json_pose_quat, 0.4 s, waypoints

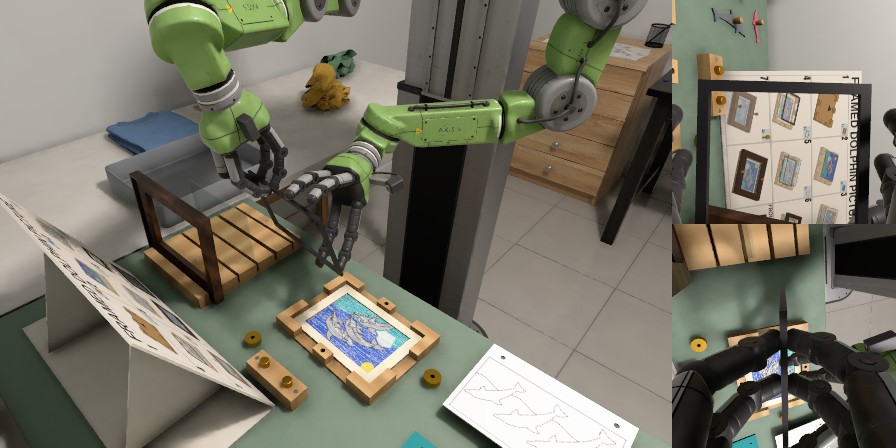R 479 15 242, -33 4 -94, -94 10 33, 0, tips 18 -7 146, 18 7 146, -18 7 146, -18 -7 146. L 461 113 185, 92 27 -29, 31 -5 95, 126, tips 19 77 145, 18 -78 144, -18 -78 144, -18 78 144. Base. Camera 866 528 610, -60 -56 -58, -68 73 0
{"right": {"position": [0.479, 0.015, 0.242], "rotation": [0.110, 0.659, -0.733, -0.125], "gripper": 0.000, "thumb": [0.018, -0.007, 0.146], "index": [0.018, 0.007, 0.146], "middle": [-0.018, 0.007, 0.146], "ring": [-0.018, -0.007, 0.146]}, "left": {"position": [0.461, 0.113, 0.185], "rotation": [0.325, 0.523, 0.609, 0.500], "gripper": 0.126, "thumb": [0.019, 0.077, 0.145], "index": [0.018, -0.078, 0.144], "middle": [-0.018, -0.078, 0.144], "ring": [-0.018, 0.078, 0.144]}, "base": [0.000, 0.000, 0.000]}

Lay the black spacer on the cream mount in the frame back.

{"right": {"position": [0.480, 0.015, 0.242], "thumb": [0.018, 0.021, 0.128], "index": [0.018, -0.032, 0.117], "middle": [-0.018, -0.031, 0.118], "ring": [-0.018, 0.031, 0.118]}, "left": {"gripper": 0.112, "thumb": [0.019, 0.066, 0.146], "index": [0.018, -0.061, 0.147], "middle": [-0.018, -0.071, 0.147], "ring": [-0.018, 0.070, 0.147]}}
